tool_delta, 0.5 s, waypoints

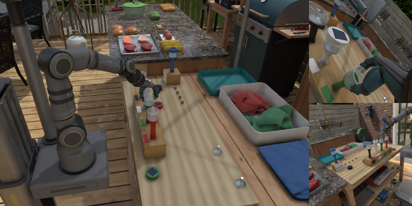R -25 639 1012, 1 100 1, 90 -2 43, 44, tips 11 12 104, 20 68 105, 5 68 104. Base. Camera 872, 0 55 84, 100 0 0

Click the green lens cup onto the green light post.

R499499488502500500505t500497500i500503500m500503500 B500500500
